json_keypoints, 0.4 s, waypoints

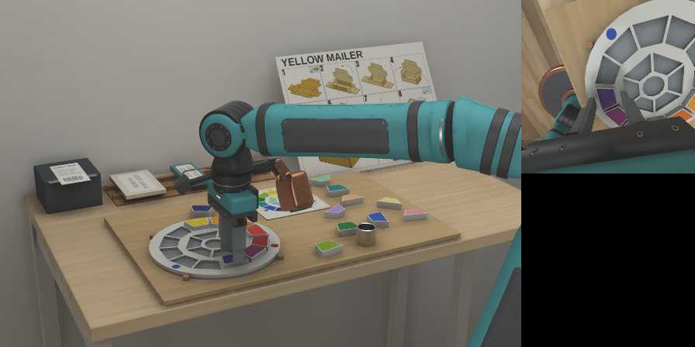R 263 338 45, 0 0 -100, 94 35 0, 44. Camera -981 401 667, 93 -8 -36, -9 -100 0
{"arm": {"points": [263.0, 338.1, 165.5, 232.9, 327.0, 45.5, 292.6, 349.2, 45.4]}}

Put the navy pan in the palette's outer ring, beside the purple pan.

{"arm": {"points": [422.0, 373.0, 185.1, 392.6, 371.1, 65.0, 452.2, 374.8, 65.2]}}
